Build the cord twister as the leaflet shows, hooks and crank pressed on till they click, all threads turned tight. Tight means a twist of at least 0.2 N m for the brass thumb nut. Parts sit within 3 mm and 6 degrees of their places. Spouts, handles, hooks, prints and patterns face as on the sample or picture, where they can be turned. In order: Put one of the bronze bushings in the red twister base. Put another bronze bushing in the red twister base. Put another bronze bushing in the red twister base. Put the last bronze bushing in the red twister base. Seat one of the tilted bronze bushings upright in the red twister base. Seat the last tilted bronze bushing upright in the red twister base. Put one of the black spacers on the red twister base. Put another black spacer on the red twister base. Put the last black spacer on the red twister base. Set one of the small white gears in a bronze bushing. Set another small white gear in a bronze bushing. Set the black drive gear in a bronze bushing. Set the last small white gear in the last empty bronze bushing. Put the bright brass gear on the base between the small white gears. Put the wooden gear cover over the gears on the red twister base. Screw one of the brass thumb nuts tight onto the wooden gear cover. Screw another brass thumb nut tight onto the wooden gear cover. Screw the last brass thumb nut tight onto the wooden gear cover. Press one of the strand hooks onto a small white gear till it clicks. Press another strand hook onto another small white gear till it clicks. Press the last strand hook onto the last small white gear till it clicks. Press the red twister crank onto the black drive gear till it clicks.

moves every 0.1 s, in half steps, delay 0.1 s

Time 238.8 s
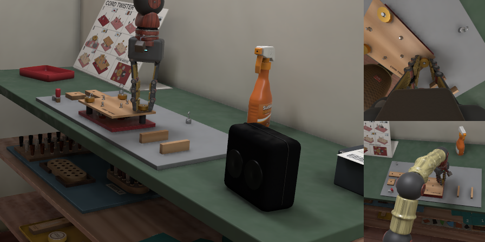C515 R482585617500600500598500478026e398465578

R495498497498608499500
R495498497498608499500
R495498497498608499500
R494498498498608499500
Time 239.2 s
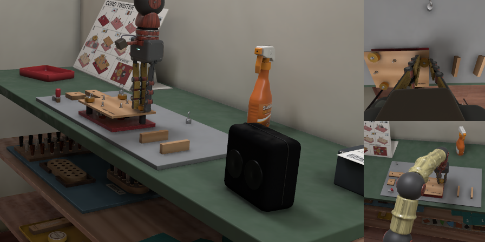C515 R482585617500600500551500414026e398465578

R494498498498608499500
R494498498500608500500
R494498498500608500500
R494498498499610502500
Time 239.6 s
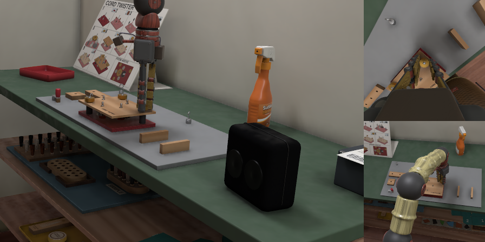C515 R482585617500600500473500404026e398465578

R494498498499610502500
R494498498500608500500
R494498498500608500500
R494498498499608502500
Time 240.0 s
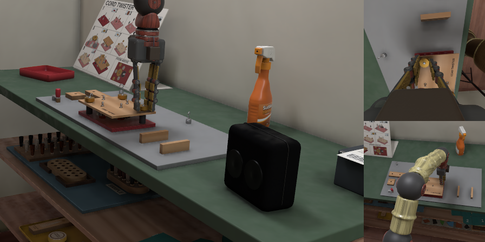C515 R482585617500600501411500454026e398465578

R494498498499608502500
R494498498498608499500
R496498499498608499500
R496498499500608500500
